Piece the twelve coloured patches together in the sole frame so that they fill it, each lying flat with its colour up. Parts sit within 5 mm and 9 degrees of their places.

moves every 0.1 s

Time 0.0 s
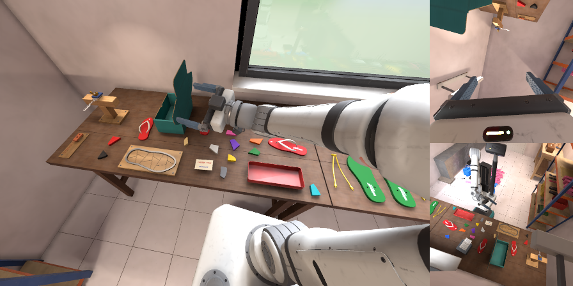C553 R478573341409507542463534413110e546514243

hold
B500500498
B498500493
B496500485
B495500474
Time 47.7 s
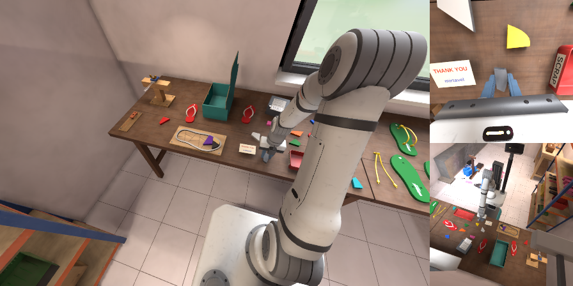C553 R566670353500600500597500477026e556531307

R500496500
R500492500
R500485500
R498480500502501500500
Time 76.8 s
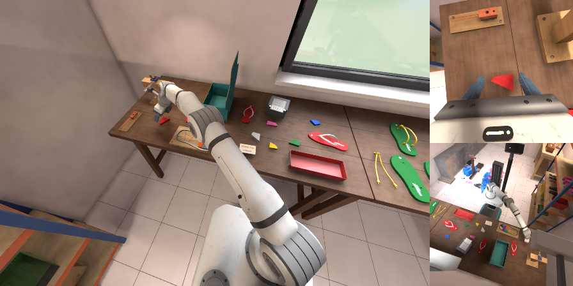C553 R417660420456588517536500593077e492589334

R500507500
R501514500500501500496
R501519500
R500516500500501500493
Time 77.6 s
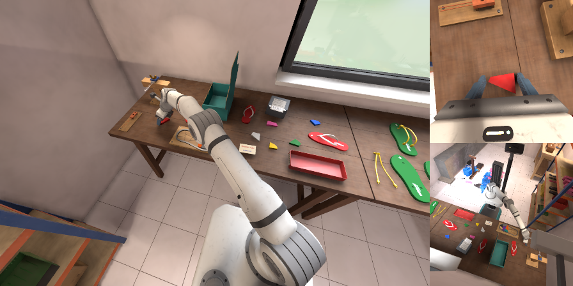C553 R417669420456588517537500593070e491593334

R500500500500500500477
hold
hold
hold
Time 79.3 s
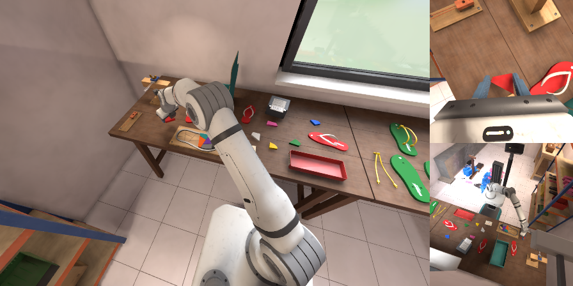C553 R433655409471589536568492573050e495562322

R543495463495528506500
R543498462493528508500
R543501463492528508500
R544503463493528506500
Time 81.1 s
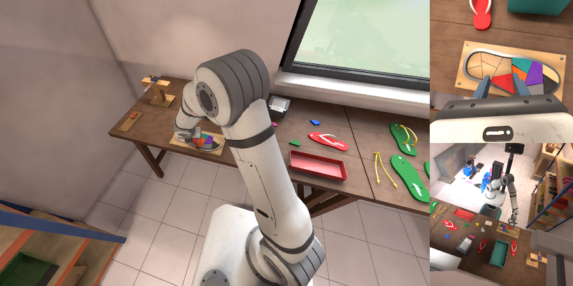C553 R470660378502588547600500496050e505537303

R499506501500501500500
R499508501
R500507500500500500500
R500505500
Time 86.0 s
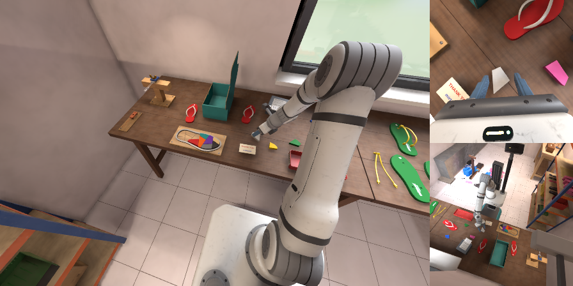C553 R560665390473590534579500562056e561538315

R500512499
R500507500
hold
R500501500
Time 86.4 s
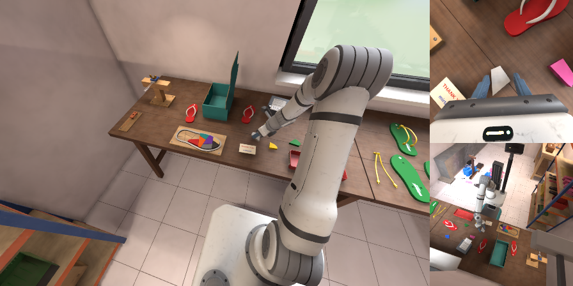C553 R560669390473590534578500562053e561540318

hold
R500500500500501500480
hold
hold
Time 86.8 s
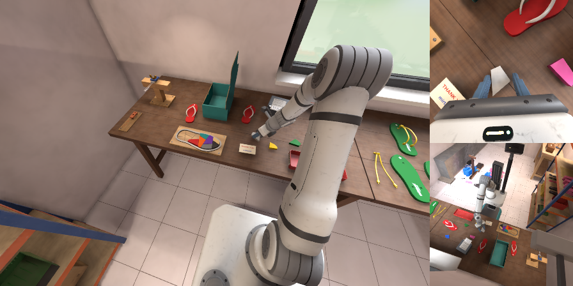C553 R560669390474590534579500562044e561540318

hold
hold
hold
hold
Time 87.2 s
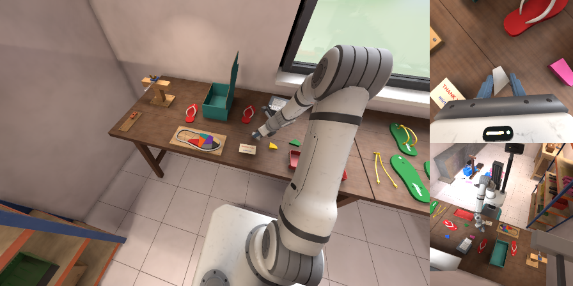C553 R560669390474590534579500562037e561540318

hold
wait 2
R500497500
R500493499
R499486499500500499500
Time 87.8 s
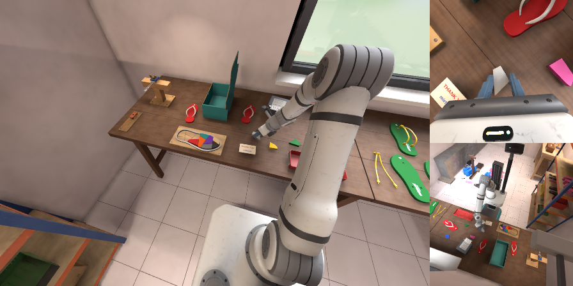C553 R560668390474590534579500562036e561539317

R496480499499502497500
R486479499499507494500
R476482498499513491500
R469487499500515492500
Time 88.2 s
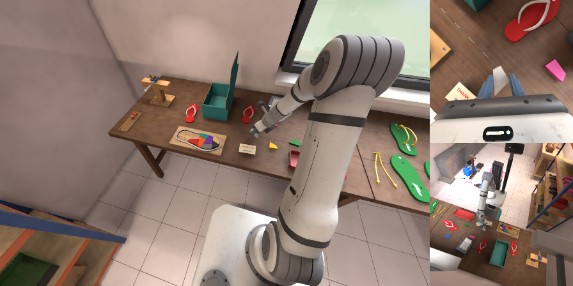C553 R555660389484592535584494554036e554534311

R468490500502514496500
R470493499502514498500
R464493498502515501500
R454493499502518505500
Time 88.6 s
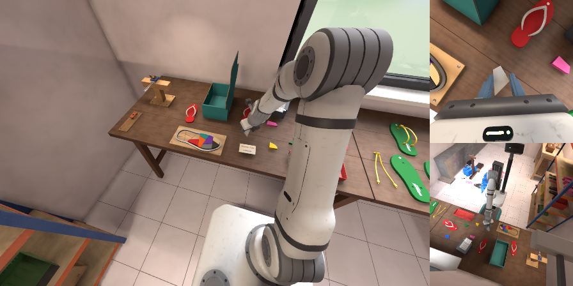C553 R541656389495592539593490535036e544530307

R447495498501520509500
R444496497500520512500
R442497497499520514500
R442498497498521515500
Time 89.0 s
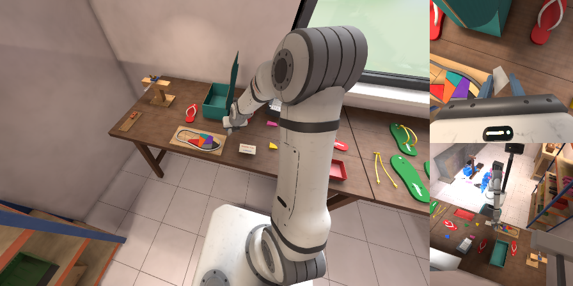C553 R518655389492591542600505508036e534530306

R442501496496521514500
R442502496495521511500
R445503496494521507500
R452503497495521502500
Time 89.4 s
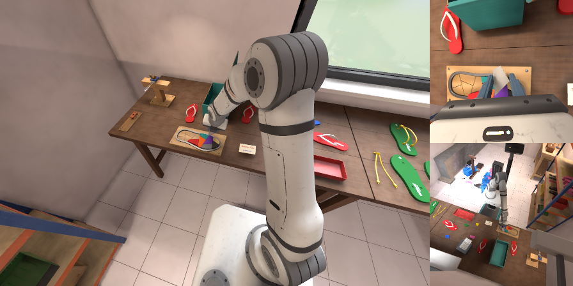C553 R494655387490592538596519478036e523532306

R459504497496520497500
R464505497498519493500
R468506498499518489500
R476506499501516488500
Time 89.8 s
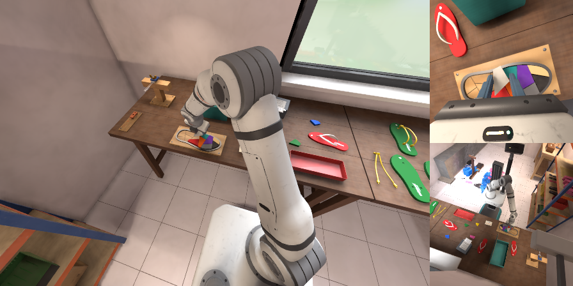C553 R479657386509593535587509452036e509539308

R484506499502512489500
R491505499502507492500
R495505499501503496500
hold
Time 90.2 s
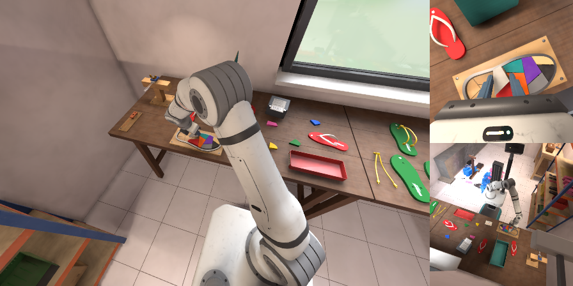C553 R474660386524591535581500442036e501545310

hold
R500500500500500500500
hold
hold
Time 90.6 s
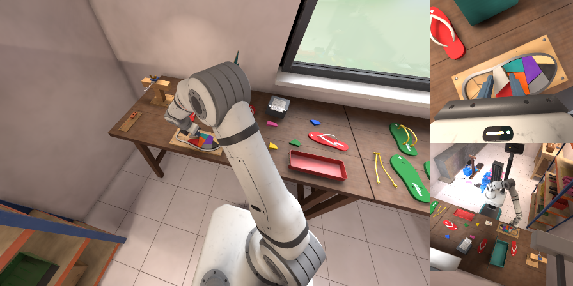C553 R473660386525590535581500442036e500545310

hold
R501503500500501500500
R501507500
R500508500500501500500
R500507500
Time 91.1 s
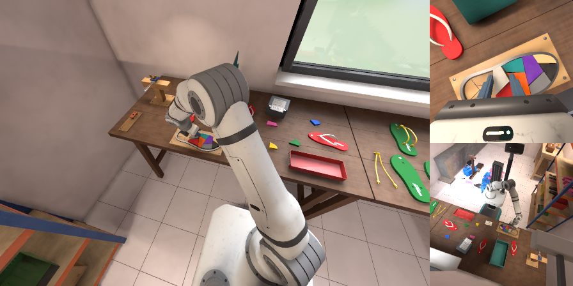C553 R474662386525591534581500441036e500546311

R501505499
R502505499
R502503499
R501502499
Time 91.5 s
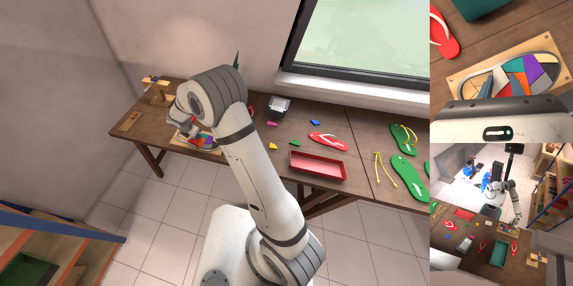C553 R474664386525590534581500441036e499547311

hold
R500500500500500500514
hold
hold
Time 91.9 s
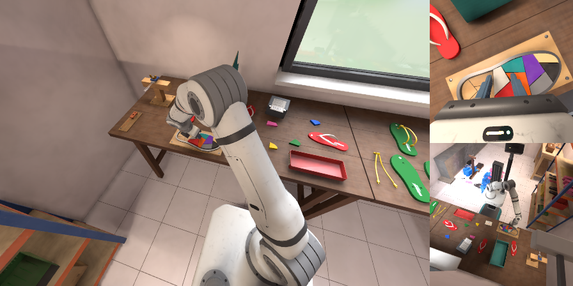C553 R474665386525590534581500441045e499547311

hold
hold
hold
hold
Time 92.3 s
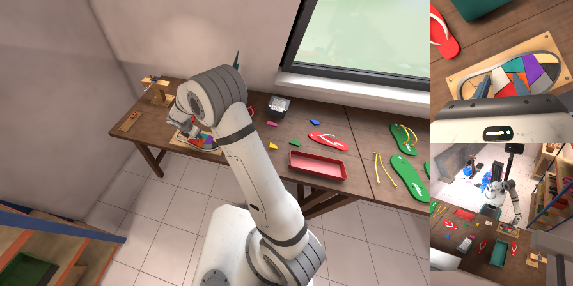C553 R474665386525590534581500441050e499547311

hold
R500494500
R501488499500499500500
R508484499498494502500
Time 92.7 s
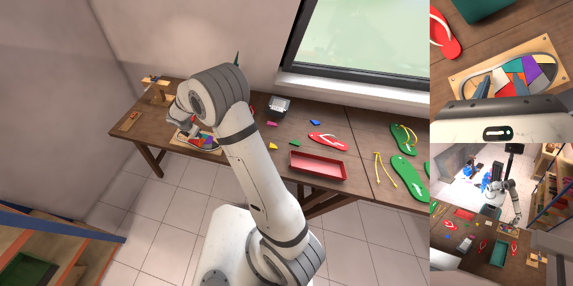C553 R475662385524591535581500442050e500546310

R517484499497488504511
R529486499496481505500
R537490498496475506500
R544492498498470504500
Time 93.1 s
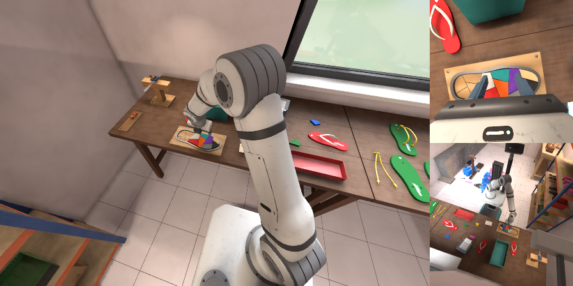C553 R487657385507594534595505468061e512537307

R549493498500468501500
R550495497502469498500
R550496498503470495500
R551497498504470492500
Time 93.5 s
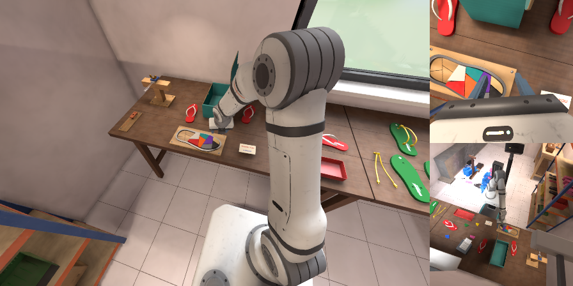C553 R508654384495592538599501512061e527530304

R554497498505470489500
R556498498505471486500
R556499498504471484500
R556499498502471483500
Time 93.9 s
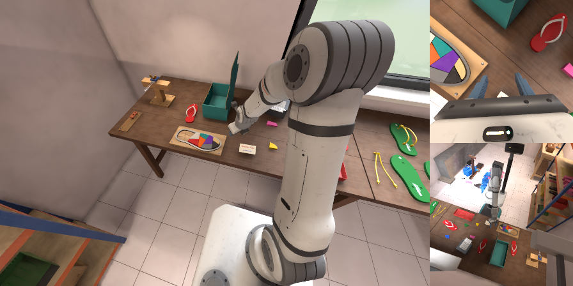C553 R531654383496591542584481550061e538527302

R557499498501472482500
R557500498500472482500
R557501497499472481500
R558501497497472481500
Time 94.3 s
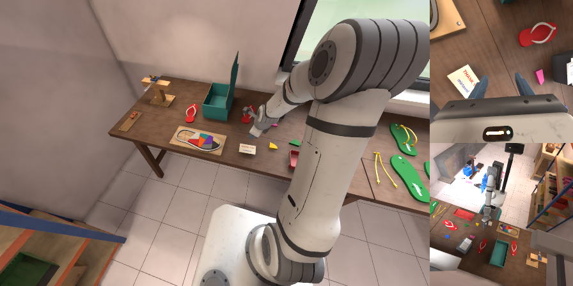C553 R554654382503591541551463578061e547527301

R558501496496472482500
R557502496494472483500
R556503496491472483500
R555504496489472485500
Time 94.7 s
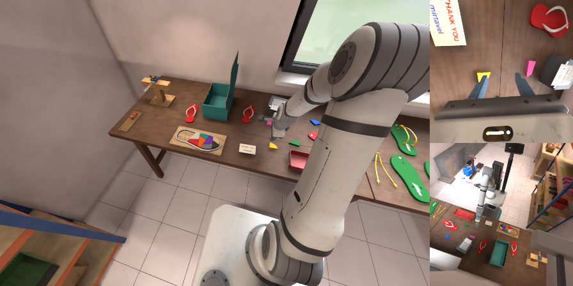C553 R578655380510594534507465593061e556528302

R555504495487472488500
R553505494485471492500
R551506495483471495500
R545507495483473499500
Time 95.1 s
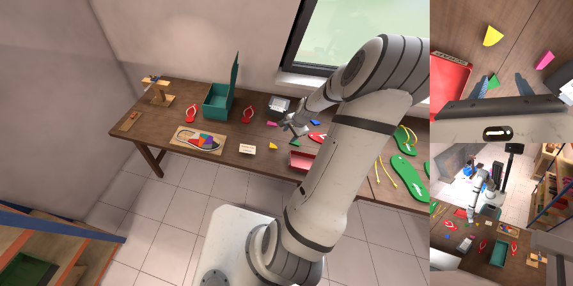C553 R600657377509598516466487593061e567533306

R539507495485477502500
R530507495488482504500
R522507496491486504500
R513506498495491503500
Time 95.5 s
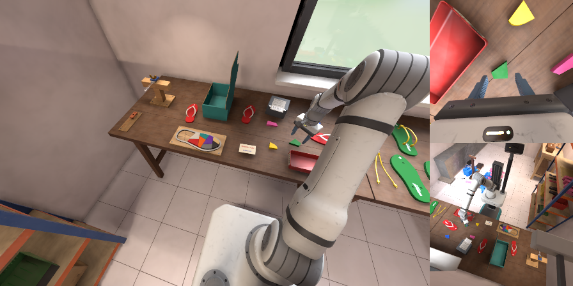C553 R611660375501600502444499583061e576540312

R506505499497495502500
R502503499
R501502500
hold
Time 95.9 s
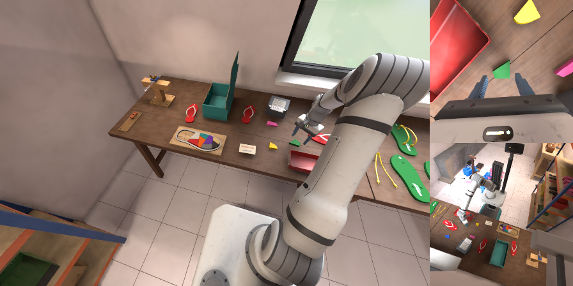C553 R612662375500600500442500581061e578542314

hold
hold
R499507499500502500500
R499515499500504500497
R499519499500504500500
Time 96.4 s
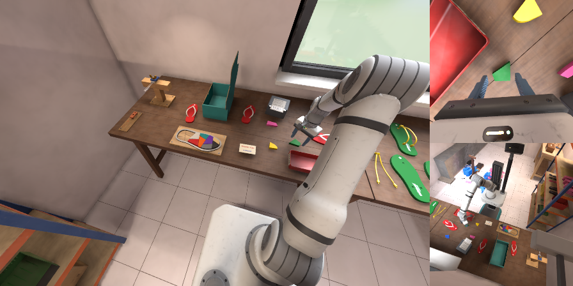C553 R612666375500600500445500583059e579544315

R500517499
R500512499500501500496
R500507500
hold
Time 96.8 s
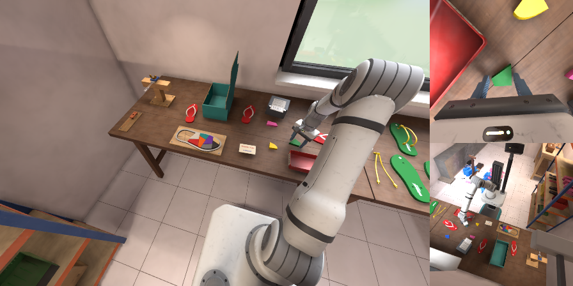C553 R612670375500600500446500584054e580546317

R500501500
R500500500500500499481
hold
hold
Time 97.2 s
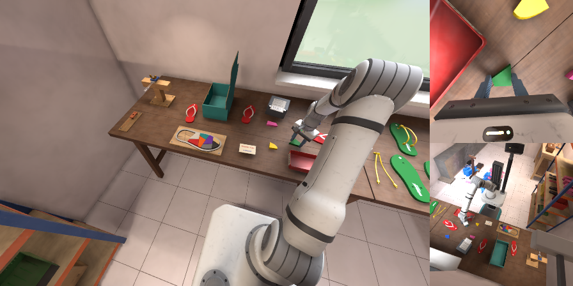C553 R612670375500600500446500584042e580546317

hold
hold
hold
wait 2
R500497500
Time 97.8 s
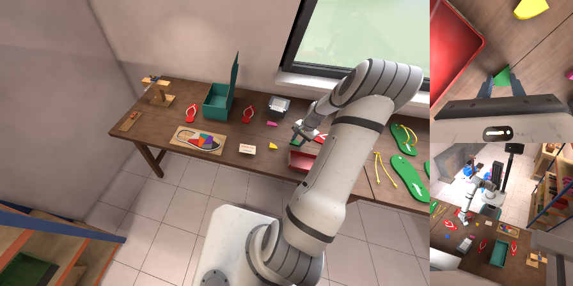C553 R612670375500600500446500584037e580546317

R500493500
R498486500501501500500
R493480501503502499500
R480479503507505497500
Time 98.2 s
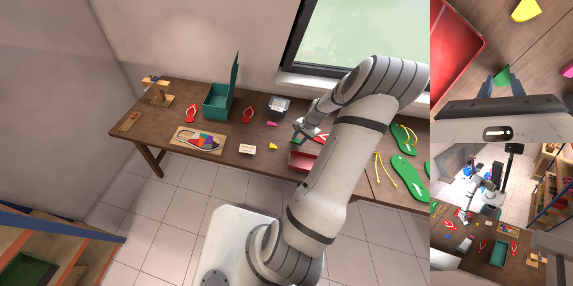C553 R611665375501600502447499585037e578543314

R466483504512508496500
R453486506515510496500
R445488507516512497500
R440491507516512500500
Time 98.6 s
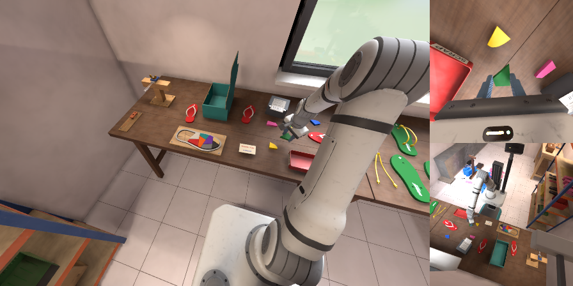C553 R593659378508598520459485590037e565533307

R439493506515512503500
R439494505512511506500
R438495506510511508500
R437496506507511509500
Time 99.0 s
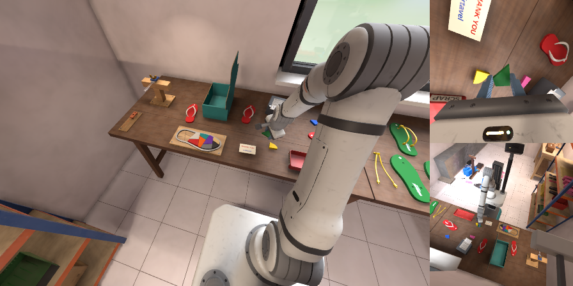C553 R568656381507593537476466591037e553528303

R436497505505510510500
R436497504503510510500
R436498503502510511500
R435499503500510511500
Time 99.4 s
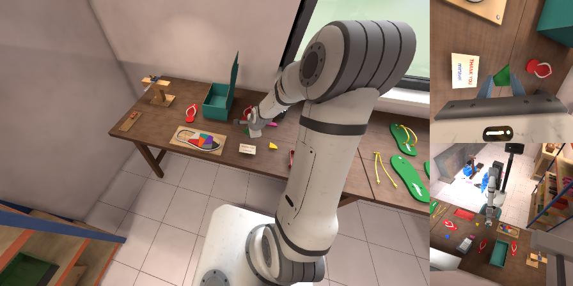C553 R542655382500591542495458591037e543527302

R435500503499510512500
R435501504497511511500
R435501503496511511500
R436501503494511510500
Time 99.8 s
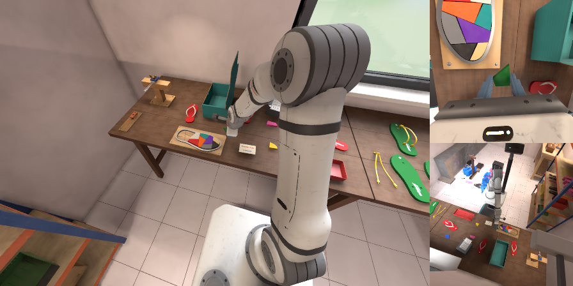C553 R515655384492591540515462591037e532529304

R437502502492512508500
R437503501490513507500
R438504501488513505500
R440504500486513503500
